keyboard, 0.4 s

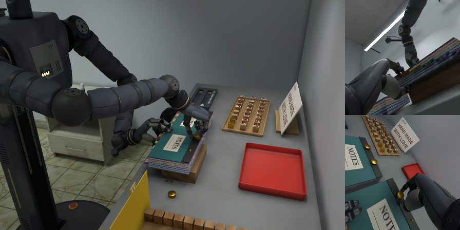R 74 543 926, -1 100 -1, 96 1 27, 8, tips 17 31 124, 15 65 125, 7 43 68, -10 41 61, -21 40 55. L -27 585 992, 94 17 -30, -16 99 4, 34, tips 15 -22 124, 23 -71 125, 6 -71 125, -11 -43 55, -22 -42 51. Base. Camera 1433, -1 45 89, 100 2 0

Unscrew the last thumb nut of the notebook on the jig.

R> r1 s1 q31 x8 middle 0 0 -3 ring 0 1 -2 little 0 0 -3 L> x15
